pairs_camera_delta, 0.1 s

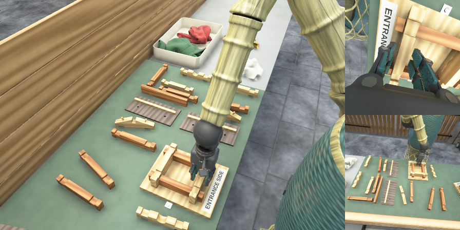R 104 214 931, 0 71 70, -90 -30 31, 40. Base. Camera 880, -1 -71 -70

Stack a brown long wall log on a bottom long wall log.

position x=+8 y=-35 z=-7 rotation rx=+0.0 ry=+1.8 rz=+1.8 | base forward=+0 left=+0 turn_left=+0.0
